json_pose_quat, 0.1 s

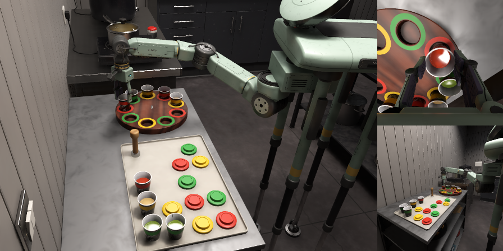R 834 -200 896, 0 0 -100, 82 -57 0, 51. Base. Camera 626 1120 1657, -6 -82 -57, -100 4 5
{"arm": {"position": [0.834, -0.200, 0.896], "rotation": [0.001, 0.887, 0.463, 0.001], "gripper": 0.051}, "base": [0.000, 0.000, 0.000]}

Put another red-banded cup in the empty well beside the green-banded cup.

{"arm": {"position": [0.834, -0.200, 0.882], "gripper": 0.047}}
